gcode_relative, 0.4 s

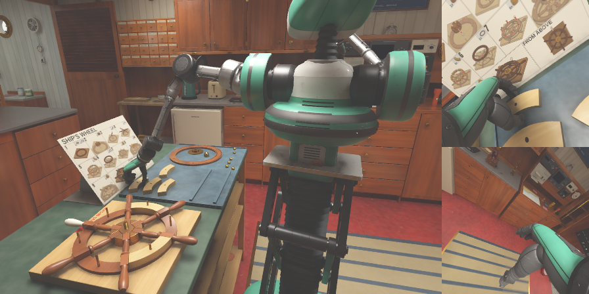R 596 14 471, 0 0 -100, 100 0 0, 96, tips 15 -12 123, 21 106 124, 4 106 125, -13 107 122, -28 104 102. L -101 711 25, 0 0 -100, 21 -98 0, 43, tips 15 -18 124, 24 -76 126, 7 -76 126, -10 -41 66, -22 -40 59. Base. Camera -876 -70 558, 85 40 -34, 42 -91 -2

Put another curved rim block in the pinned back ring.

T2 G91 G1 X0.0 Y0.0 Z0.0 A0.0 B0.0 C0.0 S29.3
T2 M100 (thumb) 0.8 -6.4 0.0
T2 M100 (index) 0.0 8.7 0.1
T2 M100 (middle) 0.0 8.7 -0.4
